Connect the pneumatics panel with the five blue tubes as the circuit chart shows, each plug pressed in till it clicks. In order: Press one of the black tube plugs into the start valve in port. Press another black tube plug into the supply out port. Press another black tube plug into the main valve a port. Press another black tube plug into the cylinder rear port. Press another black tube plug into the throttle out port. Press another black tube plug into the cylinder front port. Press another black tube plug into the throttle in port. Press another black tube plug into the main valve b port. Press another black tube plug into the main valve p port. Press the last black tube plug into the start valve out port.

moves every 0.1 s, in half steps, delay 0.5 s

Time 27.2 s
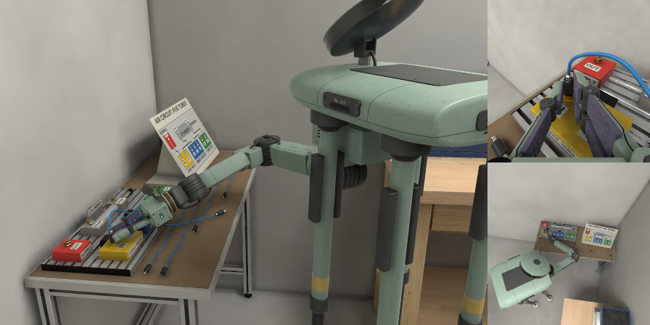C519 R411645520419533451448500586013e519619618

hold
R499498502
R499496502
R499494502
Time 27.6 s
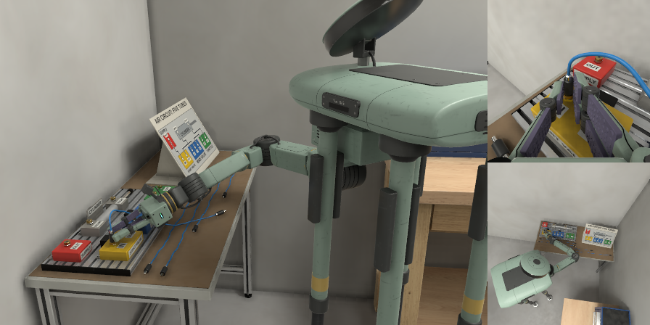C519 R411645520419534451449500586013e519619618

Re498494499
hold
hold
R501494503499502502515
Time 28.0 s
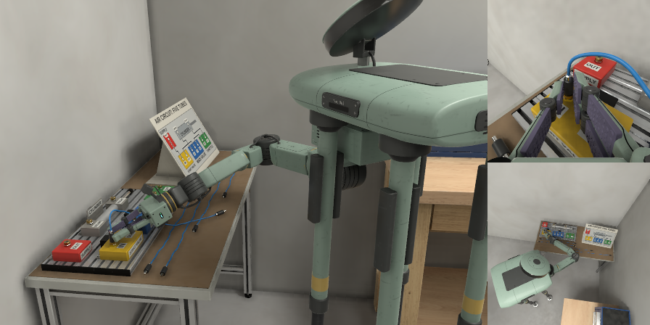C519 R411645520420534451448501586013e519618618

hold
hold
hold
hold
